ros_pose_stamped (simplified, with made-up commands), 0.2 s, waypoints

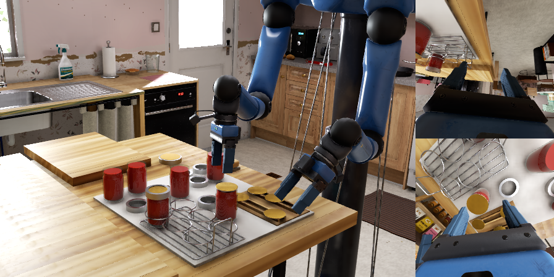R 574 38 167, 11 5 -99, -34 -94 -9, 77. L 584 302 152, 65 -22 -73, 32 95 0, 77. Base. Camera 1476 1027 669, -62 -72 -30, -76 65 1
right_pose: {position: {x: 0.5741, y: 0.0375, z: 0.1667}, orientation: {x: -0.983, y: 0.176, z: -0.048, w: 0.037}}
right_gripper: {position: 0.0772}
left_pose: {position: {x: 0.5836, y: 0.3020, z: 0.1520}, orientation: {x: 0.151, y: 0.918, z: -0.058, w: 0.362}}
left_gripper: {position: 0.0766}
base: {forward: 0.0000, left: 0.0000, turn_left: 0.000}

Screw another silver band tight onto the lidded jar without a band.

right_pose: {position: {x: 0.5635, y: -0.0059, z: 0.1667}, orientation: {x: -0.990, y: 0.123, z: -0.058, w: 0.036}}
right_gripper: {position: 0.0803}
left_pose: {position: {x: 0.5833, y: 0.3012, z: 0.1521}, orientation: {x: 0.156, y: 0.917, z: -0.059, w: 0.363}}
base: {forward: 0.0002, left: 0.0005, turn_left: 0.000}
